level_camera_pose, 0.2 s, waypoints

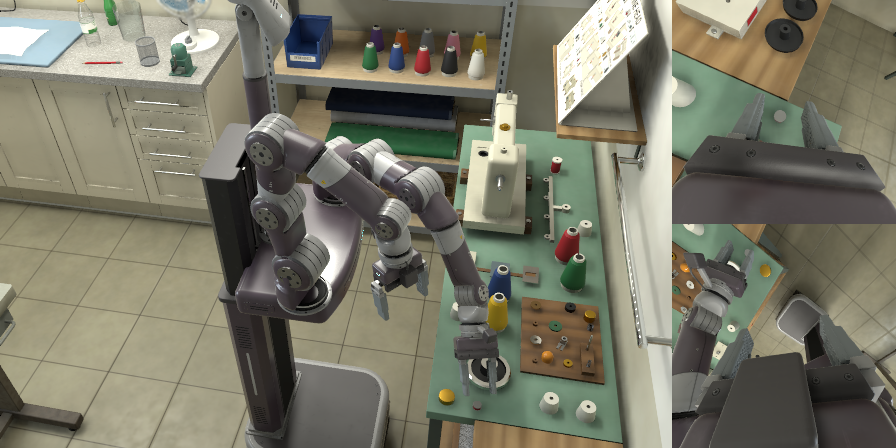R 97 1087 952, 12 99 -6, -83 7 -56, 94. L 277 1351 904, 4 70 -72, -100 0 -6, 52. Base. Camera 1418, -3 67 74, 100 4 0
R524772488512599494417507444094 L569838476504570428400500494052 B500500500

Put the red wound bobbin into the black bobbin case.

L569840475504570428400500494046 B500500501
